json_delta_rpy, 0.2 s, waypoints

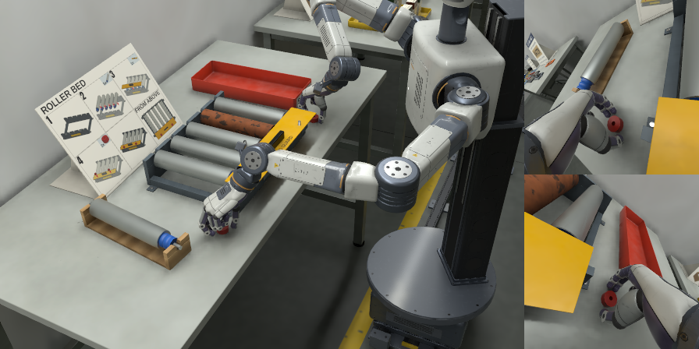R 407 -137 20, 0 0 -100, 68 -73 0, 42, tips 15 18 124, 24 75 125, 6 75 125, -10 40 66, -21 39 60. L 705 347 20, 0 0 -100, -97 -23 0, 42, tips 15 -18 125, 23 -75 126, 6 -75 125, -10 -40 66, -21 -39 60. Base. Camera 630 1476 1032, -2 -80 -60, -100 7 -5

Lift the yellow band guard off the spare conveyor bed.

{"right": {"position": {"x": 0.0, "y": 0.0, "z": 20.0}, "rotation": {"roll": -0.1, "pitch": 0.1, "yaw": 0.1}, "thumb": {"thumb_x": 0.0, "thumb_y": -0.7, "thumb_z": 0.0}, "index": {"index_x": 0.1, "index_y": 0.6, "index_z": 0.0}, "middle": {"middle_x": 0.0, "middle_y": -0.1, "middle_z": 0.0}, "ring": {"ring_x": -0.1, "ring_y": 0.0, "ring_z": 0.1}, "little": {"little_x": 0.3, "little_y": 0.0, "little_z": -0.1}}, "left": {"position": {"x": -0.8, "y": 0.6, "z": 17.0}, "thumb": {"thumb_x": -0.2, "thumb_y": 0.0, "thumb_z": 0.0}, "index": {"index_x": 0.0, "index_y": 0.1, "index_z": 0.0}, "middle": {"middle_x": 0.0, "middle_y": -0.3, "middle_z": 0.0}, "ring": {"ring_x": 0.0, "ring_y": -0.2, "ring_z": -0.5}, "little": {"little_x": 0.2, "little_y": 0.1, "little_z": 0.1}}, "base": {"forward": -0.1, "left": -0.1, "turn_left": 0.0}}
